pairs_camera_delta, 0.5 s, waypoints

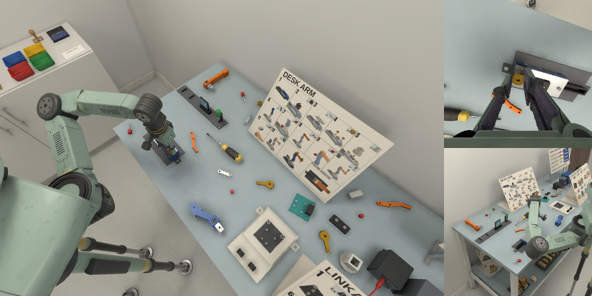R -210 5 855, 6 51 86, -84 -45 32, 22. Base. Camera 795, -5 -50 -86

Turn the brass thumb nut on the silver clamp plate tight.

position x=+0 y=-1 z=+0 rotation rx=+0.6 ry=+6.0 rz=+11.1 grip=-22 | base forward=+0 left=+0 turn_left=+0.0
